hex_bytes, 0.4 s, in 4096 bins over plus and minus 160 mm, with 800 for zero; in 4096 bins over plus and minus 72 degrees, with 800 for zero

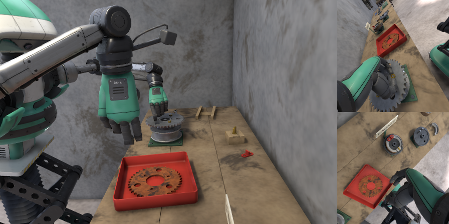R -91 190 485, -6 76 64, 6 65 -76, 39, tips 16 19 124, 24 74 125, 6 73 125, -10 40 66, -22 39 60. L -78 340 916, -1 100 1, -12 -1 99, 6, tips 17 -31 106, 18 -60 108, 6 -45 63, -11 -43 56, -22 -42 51. Base. Camera 1249, -2 32 95, 100 7 0

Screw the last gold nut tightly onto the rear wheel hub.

8008008008008008009818008008008008008008008008008008008008008008007F68167F58058083BFE467FB81D8057F97D580280080782080180880E80480D814800800800
